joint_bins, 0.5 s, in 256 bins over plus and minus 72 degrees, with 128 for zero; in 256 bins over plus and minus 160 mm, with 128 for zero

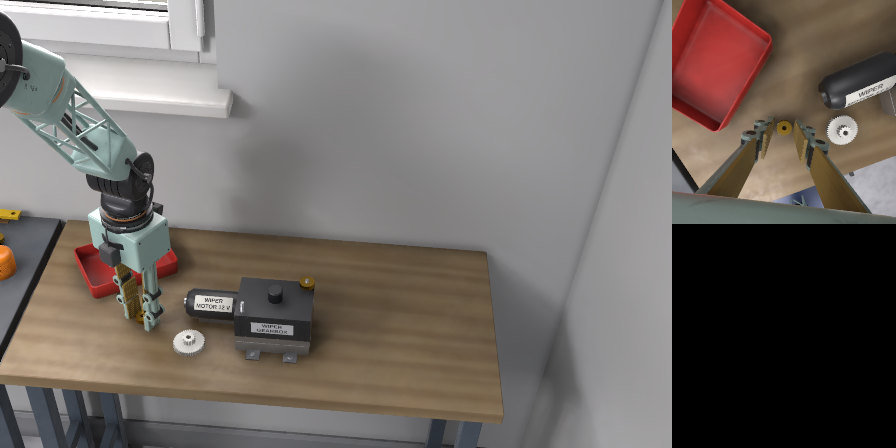R joints 16 50 98 0 32 16, 817 -220 26, 0 0 -100, -52 -85 0, 39. Torso joints 143. Camera -290 -601 1237, 76 1 -65, 6 -100 5

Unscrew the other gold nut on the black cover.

128 126 128 128 130 132 64 128
